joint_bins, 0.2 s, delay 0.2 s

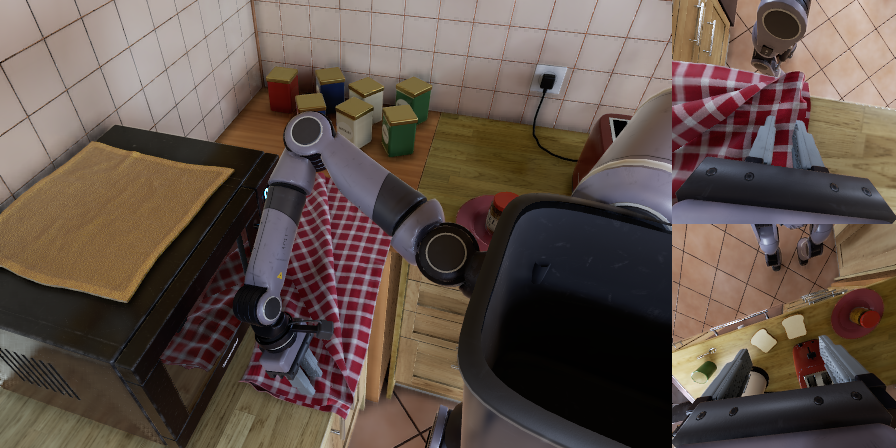R joints 154 20 -121 83 -32 98 -130, 374 -124 401, 0 0 -100, 0 100 0, 94. L joints 129 64 81 124 -114 -59 -80, -99 428 29, 4 -37 -93, -99 -11 0, 27. Torso joints 420. Camera -461 181 844, 64 33 -69, 44 -90 -2

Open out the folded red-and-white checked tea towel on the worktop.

128 127 128 128 128 128 128 255 129 130 129 126 129 129 129 72 128
